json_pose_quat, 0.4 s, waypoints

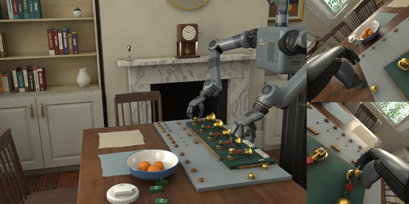R 480 -180 91, 0 -1 -100, 100 5 0, 30, tips 17 23 123, 26 70 125, 6 71 124, -13 40 61. L 473 476 182, 0 0 -100, -100 -3 0, 63, tips 17 -7 124, 27 -86 125, 6 -87 125, -13 -40 67. Base. Camera 1011 1602 654, -14 -96 -24, -99 15 -3
{"right": {"position": [0.480, -0.180, 0.091], "rotation": [0.002, 0.689, 0.724, -0.002], "gripper": 0.030, "thumb": [0.017, 0.023, 0.123], "index": [0.026, 0.070, 0.125], "middle": [0.006, 0.071, 0.124], "ring": [-0.013, 0.040, 0.061]}, "left": {"position": [0.473, 0.476, 0.182], "rotation": [0.002, -0.717, 0.697, 0.000], "gripper": 0.063, "thumb": [0.017, -0.007, 0.124], "index": [0.027, -0.086, 0.125], "middle": [0.006, -0.087, 0.125], "ring": [-0.013, -0.040, 0.067]}, "base": [0.000, 0.000, 0.000]}

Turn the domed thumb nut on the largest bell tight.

{"right": {"position": [0.478, -0.183, 0.091], "rotation": [-0.002, 0.328, 0.945, 0.000], "gripper": 0.031, "thumb": [0.017, 0.022, 0.123], "index": [0.025, 0.070, 0.125], "ring": [-0.013, 0.040, 0.066]}, "left": {"position": [0.474, 0.476, 0.182], "middle": [0.006, -0.088, 0.125], "ring": [-0.013, -0.040, 0.066]}}
